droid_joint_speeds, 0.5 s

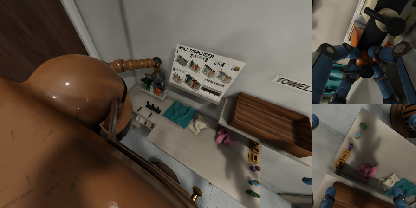R joints 83 74 -70 127 88 -115 -49, 487 -454 468, 0 0 -100, 0 100 0, 195, tips 0 -110 179, 109 0 179, 0 109 179, -109 0 179. L joints 76 77 -102 88 73 -69 -82, 670 600 197, 16 3 -99, 12 99 5, 27, tips 0 24 178, 22 -1 177, -2 -23 177, -25 2 179. Torso joints 510. Base. Head 45 53. Camera 88 53 946, 42 42 -80, 71 -70 0

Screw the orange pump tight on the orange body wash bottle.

[0.00, 0.00, 0.00, 0.00, 0.00, 0.00, 0.00, 0.00, 0.000, 0.000, 0.000, 0.000, 0.000, 0.000, 0.000, 0.000, 0.000, 0.000, 0.000, 0.000, -0.04, 0.13, -0.14, 0.00, 0.13, 0.13, -1.73, 0.94, 0.000, -0.003, -0.001, 0.003, 0.002, 0.003, 0.001, -0.002, 0.002, 0.000, -0.003, 0.000, 0.000, 0.000, 0.000, 0.000, 0.00, 0.00]
